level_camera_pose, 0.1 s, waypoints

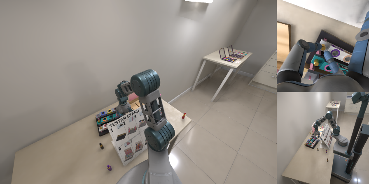R -112 684 520, 0 100 0, -99 0 -14, 15, tips 0 -17 157, 124 0 138, 0 17 157, -124 0 138. Base. Camera 758, 0 63 78, 100 0 0
R472671380500600500401500486015t500500500i500500500m500500500r500500500 B500500500

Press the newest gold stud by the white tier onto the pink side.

R472671380500600500401500486008t500504500m500495500
